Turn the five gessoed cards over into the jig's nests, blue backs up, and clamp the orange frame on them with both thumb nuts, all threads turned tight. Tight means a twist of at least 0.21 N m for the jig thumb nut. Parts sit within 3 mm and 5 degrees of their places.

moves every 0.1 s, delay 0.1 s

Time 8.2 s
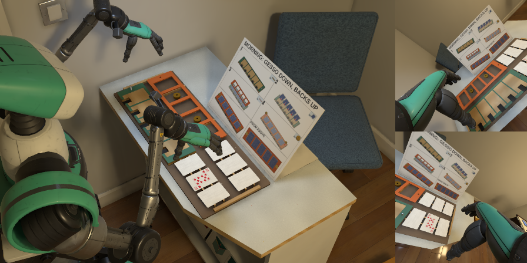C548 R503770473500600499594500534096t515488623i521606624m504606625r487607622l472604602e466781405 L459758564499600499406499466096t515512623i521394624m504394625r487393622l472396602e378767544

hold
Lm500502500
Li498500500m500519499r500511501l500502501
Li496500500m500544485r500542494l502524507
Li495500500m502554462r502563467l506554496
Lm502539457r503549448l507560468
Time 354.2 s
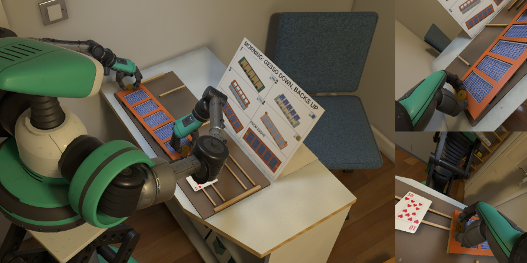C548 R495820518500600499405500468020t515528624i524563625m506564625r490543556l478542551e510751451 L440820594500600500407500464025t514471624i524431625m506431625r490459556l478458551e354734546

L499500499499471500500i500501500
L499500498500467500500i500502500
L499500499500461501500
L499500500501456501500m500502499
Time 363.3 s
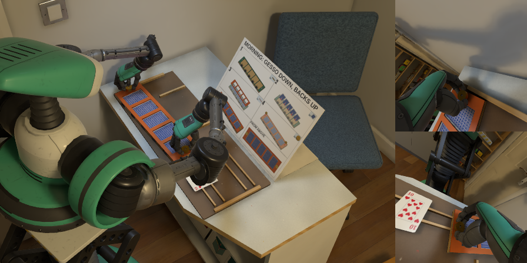C548 R495821518500600500405500469018t514531624i524563625m506564625r490540560l479539554e510751450 L440820594500600500600500494018t515469623i523435624m505435624r490460560l479461555e402747542

L499506500r500499498l500499498
hold
Rt506534485m499483493r499501499l500501499
Lt503468486r500499499l500499499
hold
Rr500501499l500501499 L499506500500501500500
R500506500500506500500 L499506500500506500500r499499499l500499499
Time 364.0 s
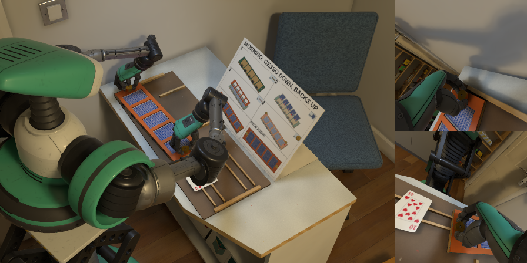C548 R495821518500600500405500469018t514530624i525563625m506564625r490541557l479540552e510752451 L440820594500600500600500494018t515469623i523435624m505435624r490458557l478459552e403747542

R500506500500514500500 L499506499499514500500
R500506500499520500500e513504482 L500506499499520500500
R500506500499521500500 L500506499499522500500
R500506500500516500500 L500506499499516500500
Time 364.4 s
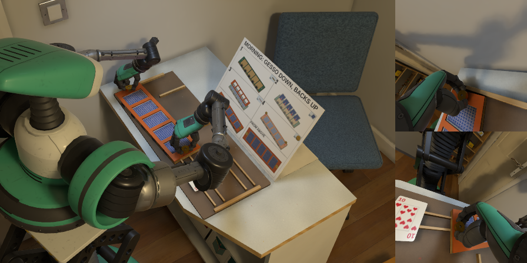C548 R495821518500600500401500487018t514530624i525563625m506564625r490542556l478541551e513753447 L440820594500600501597500475018t515468623i523435624m505435624r490458556l478458551e397747544

hold
hold
R500506500499508500500t507534485i496484494r500501500l500501500 L500506499500509500500e492497502
R499506500499516500500 L500506499500516500500
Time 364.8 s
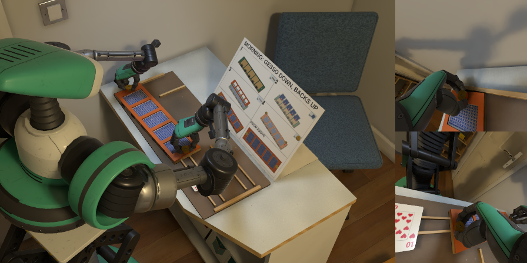C548 R495821518500600500400500498018t514530624i525564625m506564625r490542556l478541551e516753443 L440820594500600501594500465018t515468623i523435624m505435624r490458556l478458551e393747545

R499505500500520500500 L500506499499520500500
R500506500500519500500 L500506499499519500500
R500506500500513501500 L500506499499513500500
L500506499499506500500
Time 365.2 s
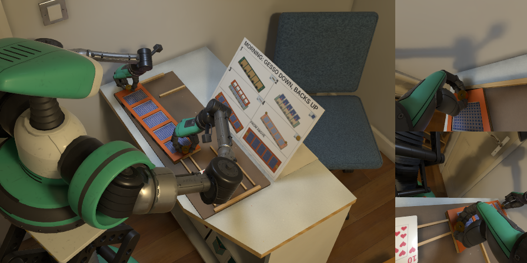C548 R495821518500600500403500523019t516530624i523564625m506564624r490543556l478542551e519754436 L440820594500600501582500443018t515468623i523435624m505435624r490458556l478458551e387745547

hold
L500506499
hold
R500506500499503500500t504535484m499485493 L500506499499505500500t502469486i498516495m501516494r500499500
R500506500499509500500 L500506499499512500500
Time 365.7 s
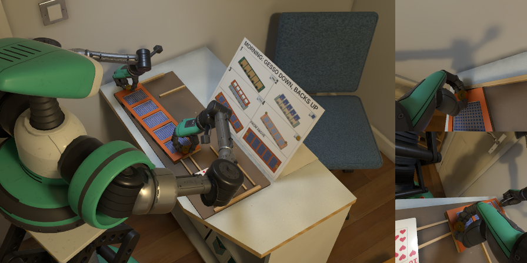C548 R495821518500600500403500525019t516530624i523564625m506564624r490543556l478542551e519755435 L440820594500600501580500441018t515468623i523435625m505435624r490458556l478458551e386745547

R500506500500513500500 L500506499499518500500
R500505500500515500500 L500506499499520500500
R500505501500512500500 L500506498499517500500
hold
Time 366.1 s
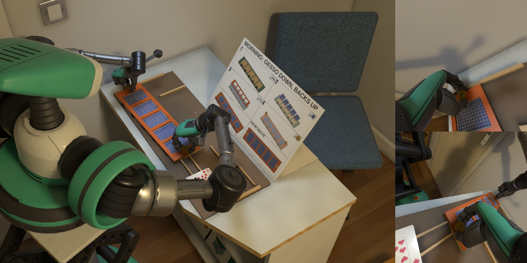C548 R495821517500600500409500541018t513531624i523564625m505564624r490543556l478542551e521755431 L440820593500600501565500424018t515468623i524435625m506434625r490457556l478458551e381744548

R500505501500503500500
L501506499499501500500
hold
L501506499499502500500
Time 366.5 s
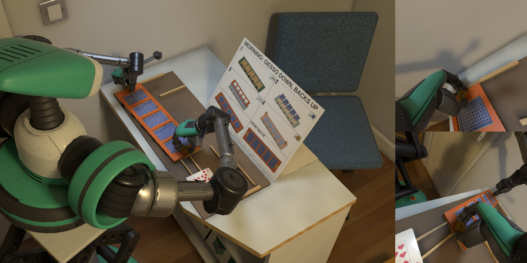C548 R495821517500600500410500544018t513531624i523564625m505564624r490543556l478542551e522755429 L440820593500600501561500421018t515468623i524435625m506434625r490457556l478458551e379743548

R500506501499505500500 L500506499499507500500
R500506501499510500500e504499493 L500506499499514500500e490495502
R500505500500513500500 L500506499499518500500
R500505500500513500500 L500506499499518500500
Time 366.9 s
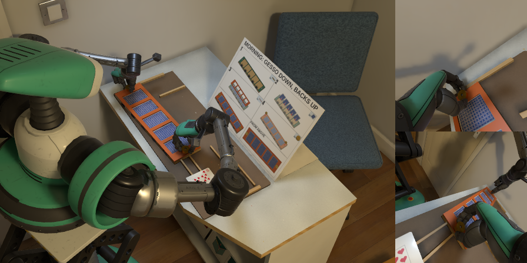C548 R495821517500600500414500551018t513531624i523564625m505565624r490543556l478542551e522755428 L440820593500600501551501414018t515468623i524435625m506434625r490457556l478458551e377742548

R500505501500509500500 L500506499499512500500
Rt510534485m500482493
hold
hold
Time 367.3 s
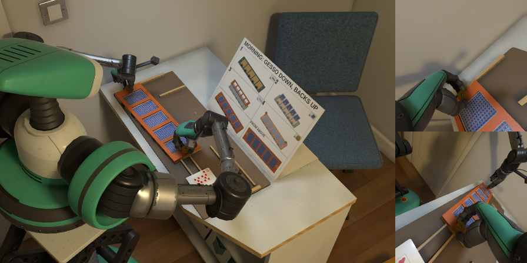C548 R495821517500600500419500559018t512531624i523564625m505565625r490543556l478542551e524755425 L440820593501600501540501408018t516468623i524435625m506434625r490457556l478458551e373741549

R501502501499494500500t505518495i499492498m500491497 L501502500499497500500t500484495i499509498m500509497
R501498501499488500500t499500500i500499500m499500500 L501499500499493500500t501500500i500501500m500501500
R501498501500489500500t499499500i500501500m500501500 L501499500499494500500t500501500i500499500m500499500
R500499500500493500500t499499500i500501500m500502500 L501500499499495500500t500501500i500498500m500498500
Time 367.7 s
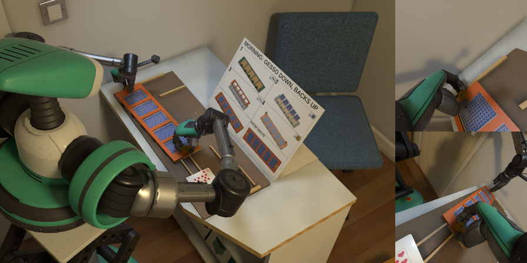C548 R495820517500600500414500550021t513529624i524565625m505566625r490543556l478542551e523755427 L440820594500600500545500411021t515470624i524434625m506434625r490457556l478458551e373741549

R500500500500486500500t499499500i499501500m500502500 L501501499500483500500t500501500i500497500m500498500
R500501501500474500500t499498500i499502500m500503500 L500502500500467500500t500502500i500497500m500498500
R500502503500462500500t501495500i500505500m501504500r500498503l501498502 L500503501499452501500i500497500m500497500e544511494
R500503503499455500500t502496500m501503500r500497504l500499503 L500503501499444501500
